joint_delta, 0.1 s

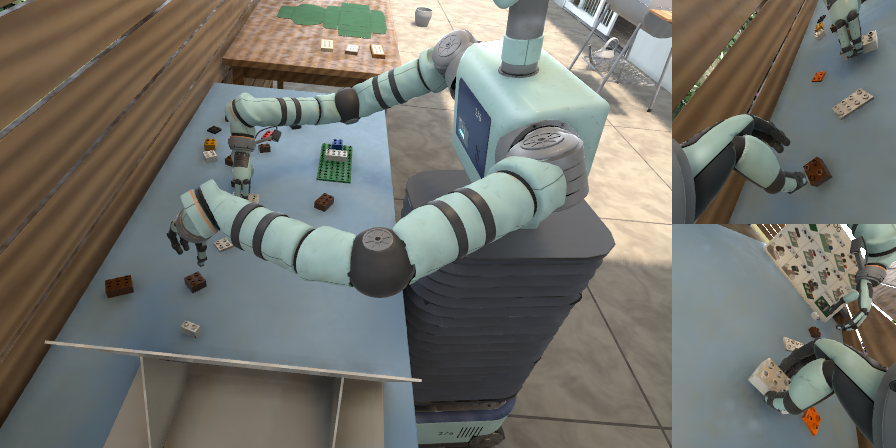R joints 56 29 -27 70 102 -94 -28, 582 -114 778, 0 0 -100, 11 99 0, 26, tips 13 20 104, 17 58 105, 3 58 105. L joints 78 46 -66 69 100 -54 5, 662 136 828, 0 0 -100, -71 70 0, 40, tips 13 -13 104, 18 -66 105, 3 -66 105. Torso joints 186. Base. Camera 485 764 1448, -11 -75 -65, -99 8 9

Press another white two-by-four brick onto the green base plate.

R444556508614526486546485t502525492i500482495m500489497 L500500500501499500501501t500500500 B500500500
